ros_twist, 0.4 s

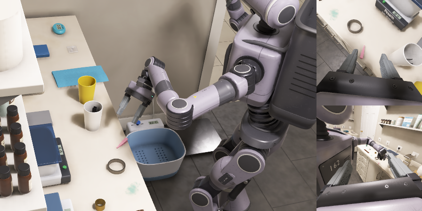R 303 -112 391, -19 98 -7, 92 20 33, 94. L 391 448 105, 12 67 -73, 99 -12 5, 58. Camera -231 1797 1374, 27 -73 -63, -89 -44 12

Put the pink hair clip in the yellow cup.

right_twist: {linear: {x: 0.000, y: 0.000, z: 0.000}, angular: {x: 0.00, y: 0.00, z: 0.00}}
right_gripper: {position: 0.094}
left_twist: {linear: {x: -0.037, y: 0.005, z: -0.060}, angular: {x: 0.47, y: 0.02, z: -0.12}}
left_gripper: {position: 0.058}
